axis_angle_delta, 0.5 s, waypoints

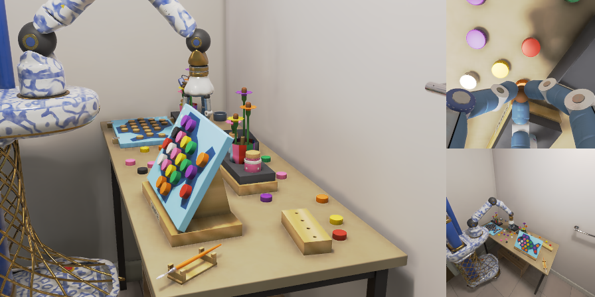R 521 -182 117, 0 1 -100, 99 -11 0, 9, tips 0 -12 146, 11 7 146, -11 6 146. Base. Camera 142 -1730 535, 27 91 -30, 96 -28 -1

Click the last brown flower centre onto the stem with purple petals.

position: 3.2 18.0 6.1; rotation: 0.12 0.22 0.97 0.5; gripper: 0.0; thumb: 0.0 1.0 -0.5; index: -1.6 -0.9 -0.9; middle: 1.4 -0.8 -0.9
